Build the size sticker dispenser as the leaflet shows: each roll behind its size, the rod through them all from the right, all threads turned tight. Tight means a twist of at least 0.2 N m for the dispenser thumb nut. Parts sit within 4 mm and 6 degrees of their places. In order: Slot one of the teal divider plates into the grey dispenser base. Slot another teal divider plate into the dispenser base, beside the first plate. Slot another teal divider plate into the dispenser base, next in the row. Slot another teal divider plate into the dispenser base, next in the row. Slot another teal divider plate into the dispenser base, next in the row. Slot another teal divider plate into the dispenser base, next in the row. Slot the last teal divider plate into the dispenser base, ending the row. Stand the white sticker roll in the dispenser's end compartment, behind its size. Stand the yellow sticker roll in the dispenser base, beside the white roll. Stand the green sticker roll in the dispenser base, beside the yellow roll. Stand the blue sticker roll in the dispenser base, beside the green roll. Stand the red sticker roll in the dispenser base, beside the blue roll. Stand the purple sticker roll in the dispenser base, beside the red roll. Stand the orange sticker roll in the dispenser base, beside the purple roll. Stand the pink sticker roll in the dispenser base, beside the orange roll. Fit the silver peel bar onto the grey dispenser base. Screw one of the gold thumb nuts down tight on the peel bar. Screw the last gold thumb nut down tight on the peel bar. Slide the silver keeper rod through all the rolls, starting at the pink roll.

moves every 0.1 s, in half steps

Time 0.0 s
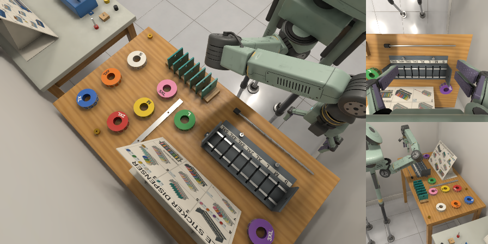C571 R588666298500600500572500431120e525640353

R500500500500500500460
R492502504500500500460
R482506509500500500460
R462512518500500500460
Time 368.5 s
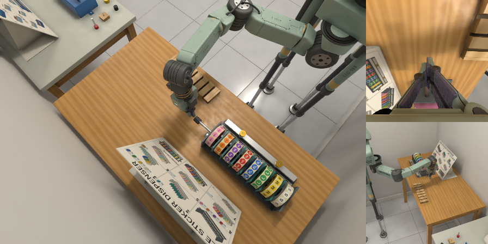C571 R501708331514598487570500572000e544662412

R523500472
R533500467
R530500470
R521500478
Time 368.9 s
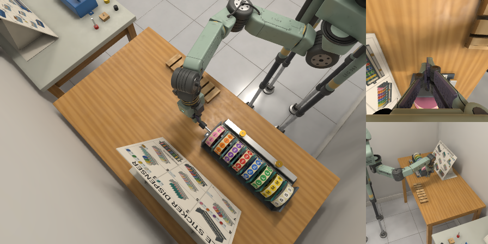C571 R507708325514598487570500572000e544662410

R512500489
Re499508502
hold
hold
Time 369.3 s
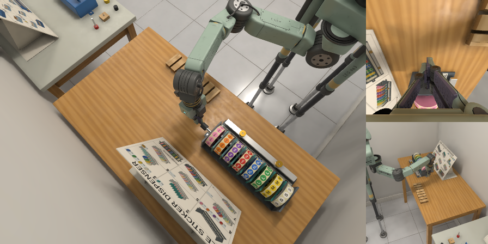C571 R508708324514598487570500572000e544662410

hold
hold
hold
R503500497
R504500495
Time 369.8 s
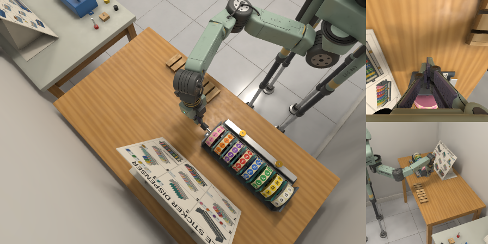C571 R508708324514598487570500572000e544662409

R506500492
R508500491
R509500492
R509498492
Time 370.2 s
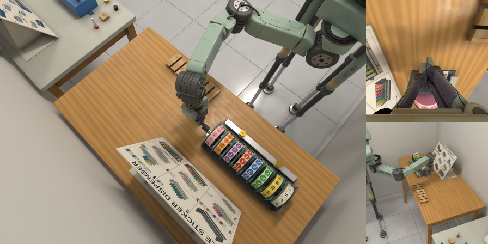C571 R510708322514598487570500572000e544662409

R509498492
R508500491
R508500491
R509500492
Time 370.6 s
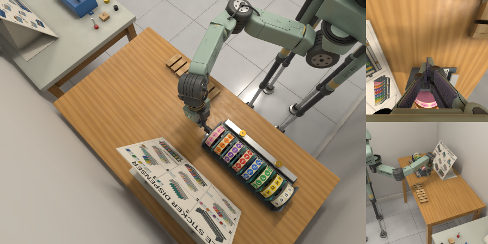C571 R511708320514598487570500572000e543662408

R509500492
R506500492
R500500500
hold
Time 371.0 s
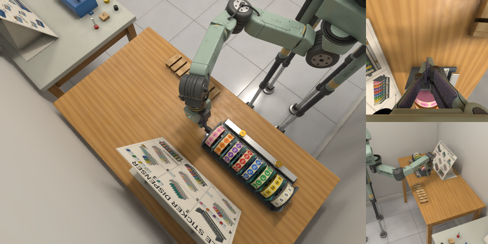C571 R512708320514598487570500572000e543662408

hold
hold
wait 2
R496488505500500500540
R491472511500500500540
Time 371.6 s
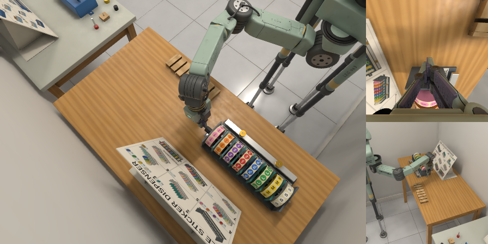C571 R512708320514598487569500572000e544661408

R485448524500500500540
R486426538500500500540
R502418554500500500540
R517420561500500500540
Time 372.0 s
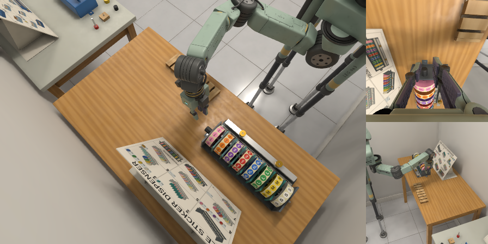C571 R510693328514598487570500572031e546655412

R521422562500500500539
R521430556
R516448543
R511468525
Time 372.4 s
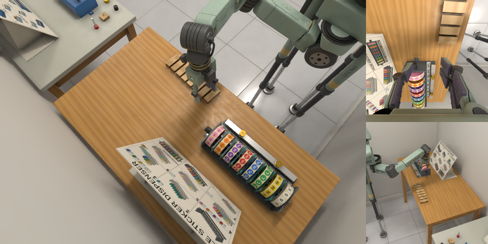C571 R514678340513598486570501572067e552648420

R505486509
hold
hold
hold
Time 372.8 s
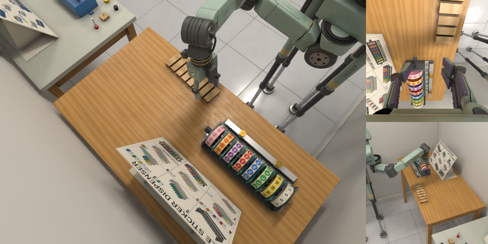C571 R515676341514598487570500572070e553647421

hold
hold
hold
hold
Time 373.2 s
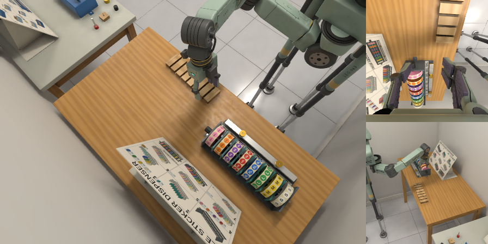C571 R515676341514598487570500572070e553647421

hold
hold
hold
hold
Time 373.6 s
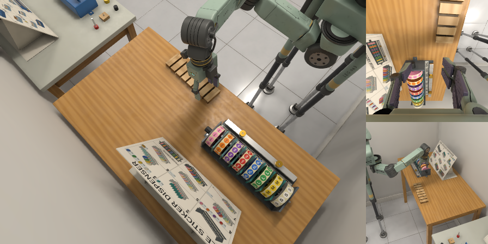C571 R515676341514598487570500572070e553647421

done
